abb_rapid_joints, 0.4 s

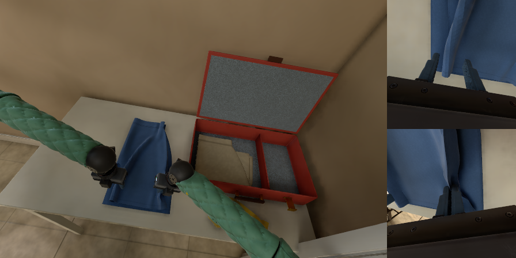R joints 72 58 -86 122 -91 68 -135, 614 -172 35, -7 37 -93, 27 -89 -37, 3. L joints 93 31 -105 125 83 -77 105, 562 4 63, 1 0 -100, 18 -98 1, 46. Torso joints 607. Base. Camera 357 -304 799, 64 10 -76, 30 -95 12
T_ROB_R: MoveAbsJ [72.2,57.9,-86.2,122.4,-90.9,67.9,-134.8], vmax, fine, tool0;
T_ROB_R: g_MoveTo 3.1;
T_ROB_L: MoveAbsJ [92.7,31.5,-105.2,125.2,83.0,-77.1,104.5], vmax, fine, tool0;
T_ROB_L: g_MoveTo 46.2;
Set_torso [606.7];
Set_base [0.0,0.0,0.0];

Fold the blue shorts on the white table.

T_ROB_R: MoveAbsJ [72.5,57.9,-86.0,122.5,-90.6,68.1,-134.8], vmax, fine, tool0;
T_ROB_R: g_MoveTo 0.0;
T_ROB_L: MoveAbsJ [91.3,30.8,-107.0,124.1,81.4,-75.6,104.9], vmax, fine, tool0;
Set_torso [603.1];
